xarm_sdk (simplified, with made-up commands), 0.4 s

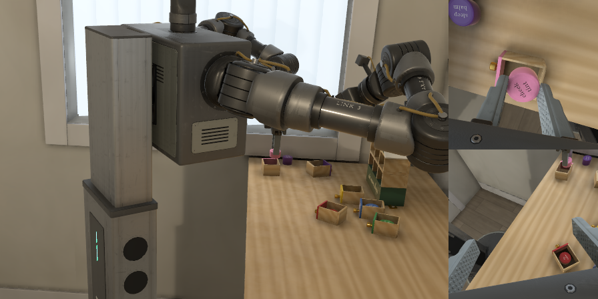R 392 -177 329, -10 78 -62, 99 12 -1, 110. L 529 237 90, 3 6 -100, -50 -86 -7, 35. Base. Camera -558 -1206 693, 49 81 -32, 86 -51 4
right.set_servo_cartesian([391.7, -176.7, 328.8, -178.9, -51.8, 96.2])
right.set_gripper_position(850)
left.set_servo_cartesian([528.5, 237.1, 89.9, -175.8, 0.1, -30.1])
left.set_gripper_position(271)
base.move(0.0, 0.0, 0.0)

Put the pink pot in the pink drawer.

right.set_servo_cartesian([391.7, -176.5, 328.8, -178.9, -51.8, 96.3])
left.set_servo_cartesian([523.0, 248.2, 75.6, -175.8, 0.1, -28.6])
left.set_gripper_position(194)
